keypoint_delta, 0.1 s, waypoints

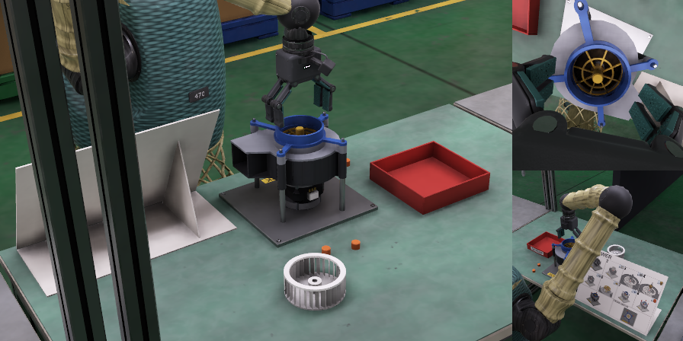R 58 768 1610, 0 100 0, -83 0 -56, 112. Base. Camera 987, -2 49 87, 100 4 0

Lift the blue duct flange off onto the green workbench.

R500528499504500505496500499 B500500500
